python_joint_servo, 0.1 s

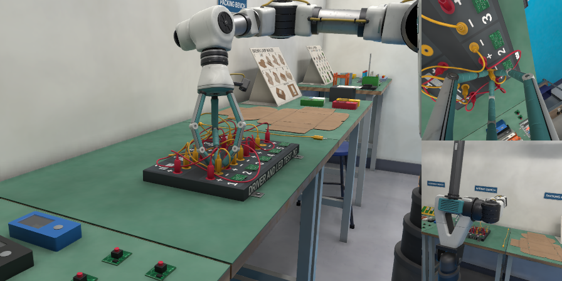R joints 102 5 -99 83 -71 70 134, 444 219 853, -17 25 -95, -47 83 31, 20, tips 0 -16 199, 14 8 199, -14 8 199. Torso joints 252. Base. Camera 107 947 1102, 42 -87 -25, -90 -44 1
arm.servo_j([1.775, 0.091, -1.732, 1.452, -1.239, 1.221, 2.345])
arm.gripper.move(0.020)
arm.move_thumb(0.000, -0.016, 0.199)
arm.move_index(0.014, 0.008, 0.199)
arm.move_middle(-0.014, 0.008, 0.199)
torso.move(0.252)
base.move(0.000, 0.000, 0.000)

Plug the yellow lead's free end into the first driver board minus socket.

arm.servo_j([1.864, -0.018, -1.779, 1.426, -1.280, 1.291, 2.443])
arm.gripper.move(0.019)
arm.move_thumb(0.000, -0.015, 0.199)
arm.move_index(0.013, 0.007, 0.199)
arm.move_middle(-0.013, 0.008, 0.199)
